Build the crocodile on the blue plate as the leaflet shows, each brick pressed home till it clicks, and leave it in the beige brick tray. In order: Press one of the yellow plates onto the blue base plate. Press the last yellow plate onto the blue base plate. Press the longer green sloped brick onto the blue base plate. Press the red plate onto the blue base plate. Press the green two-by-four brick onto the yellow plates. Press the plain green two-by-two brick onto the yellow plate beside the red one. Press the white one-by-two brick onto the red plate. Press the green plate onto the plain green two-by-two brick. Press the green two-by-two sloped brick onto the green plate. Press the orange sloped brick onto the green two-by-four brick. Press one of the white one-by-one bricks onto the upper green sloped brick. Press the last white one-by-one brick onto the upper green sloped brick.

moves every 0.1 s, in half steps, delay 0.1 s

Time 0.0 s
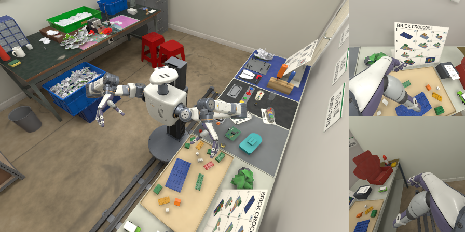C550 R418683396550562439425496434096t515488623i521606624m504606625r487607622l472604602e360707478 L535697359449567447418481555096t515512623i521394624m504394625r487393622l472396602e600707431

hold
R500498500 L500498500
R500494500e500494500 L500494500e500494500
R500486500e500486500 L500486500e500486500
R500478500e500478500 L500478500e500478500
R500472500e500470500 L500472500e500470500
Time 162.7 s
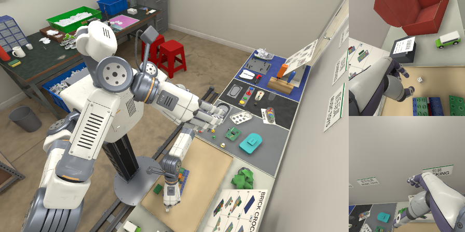C550 R519583328560562550566496425096t515488623i521606624m504606625r487607622l472604602e437607269 L492738307499600501498499600015t515473624i515432626m506456571r490459563l478460558e528690408

L493554483498492498500m500500502r500500502
L499534496m500500502r500500502l501501501
hold
hold
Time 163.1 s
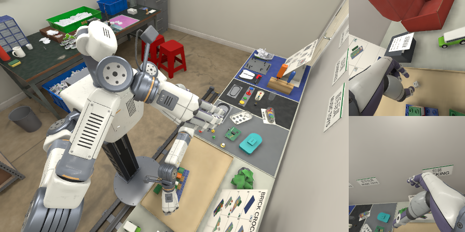C550 R519583329560562550566496425096t515488623i521606624m504606625r487607622l472604602e437607269 L491747303500600500492500600014t515473624i515432626m506457574r490460565l479461559e521695404

hold
L498508500
L500518500500502502500
L500530500
L500534500500504500500
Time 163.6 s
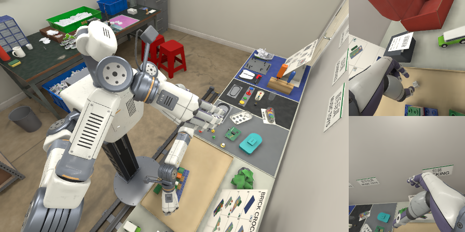C550 R519583329560562550566496425096t515488623i521606624m504606625r487607622l472604602e437607269 L491748303500600500493500600014t515473624i515432626m506457574r490460566l479461560e521695404

L498536500
L500534500t500496501i500507500
L500530502
L500522502t500496500i500507499
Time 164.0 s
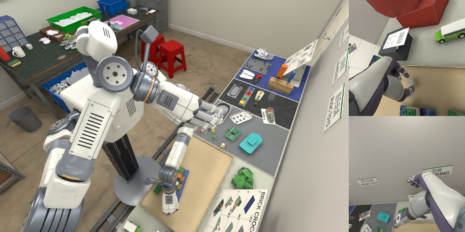C550 R519583329560562550566496425096t515488623i521606624m504606625r487607622l472604602e437607269 L491755303500600500495500600014t515473624i515433626m506457574r490460566l479461560e519697405

L500512500t500494500i501507500
Lt500494500i501506500
Lt500495500i500501500
Lt500495498i501507497
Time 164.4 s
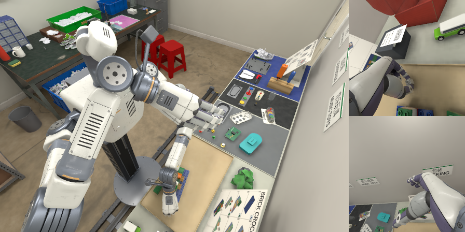C550 R519583329560562550566496425096t515488623i521606624m504606625r487607622l472604602e437607269 L491758303500600500495500600005t515468625i516440627m506457574r490460566l479461560e518698405

Lt501490496i502513495m500500497r500500497l500500498
Lt501485494i503518493l501500497
Li503516494m500500497r500500497
L500492500t502484495m500500497r500500497l501499497e508494499
